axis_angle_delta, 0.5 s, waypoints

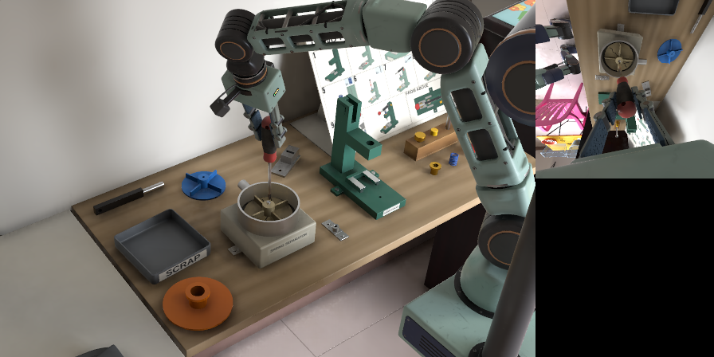R 512 146 1055, 11 -36 -93, 94 35 -2, 32. Base. Camera -466 935 1949, 61 -49 -63, -61 -79 3

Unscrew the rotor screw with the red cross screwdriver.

position: 0.1 -0.5 -0.1; rotation: 0.00 -0.01 -1.00 62.9; gripper: 0.1
base: 0.0 0.0 0.0
